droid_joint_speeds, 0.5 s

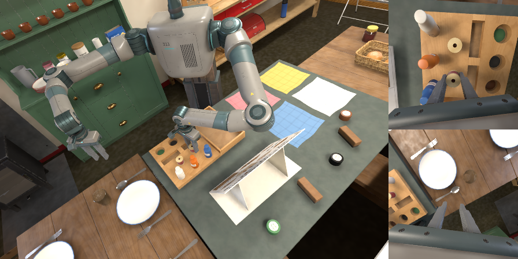R joints 87 55 -90 102 -93 88 -144, 604 -346 218, 1 0 -100, 19 -98 0, 41. L joints 71 23 -101 122 66 -84 73, 417 46 66, -1 0 -100, -49 -87 0, 39. Torso joints 792. Base. Camera 1026 367 985, -60 -28 -75, -21 96 -19

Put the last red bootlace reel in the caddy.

[0.00, 0.00, 0.00, 0.00, 0.00, 0.00, 0.00, 0.68, -0.06, -0.01, -0.04, -0.05, -0.09, 0.03, -0.02, 0.72, 0.000, 0.000, 0.000, 0.000]
